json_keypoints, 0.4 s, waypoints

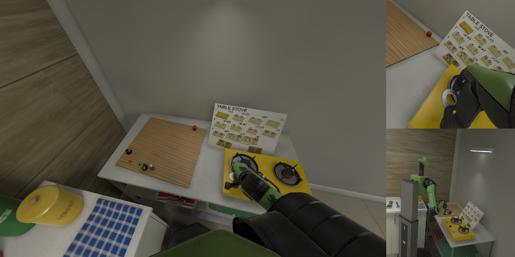R 296 -292 981, 0 0 -100, 90 -44 0, 25, tips 16 19 107, 16 74 107, 7 45 64, -10 42 57. Base. Head -18 48. Camera 125 -25 1614, 64 -21 -74, -31 -95 0
{"arm": {"points": [296.0, -291.4, 1101.2, 275.8, -281.7, 981.2, 316.1, -301.5, 981.2], "thumb": [16.3, 19.4, 106.6], "index": [16.4, 73.7, 107.3], "middle": [6.6, 44.7, 64.3], "ring": [-9.9, 41.9, 57.2]}, "base": [0.0, 0.0, 0.000], "head": [-0.315, 0.838]}

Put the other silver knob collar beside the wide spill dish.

{"arm": {"points": [296.4, -290.7, 1102.1, 283.0, -284.4, 982.1, 309.5, -297.4, 982.1], "thumb": [15.9, 22.5, 105.8], "index": [16.7, 69.8, 106.1], "middle": [6.6, 44.8, 64.4], "ring": [-9.9, 41.9, 57.1]}, "base": [0.0, 0.0, -0.156]}
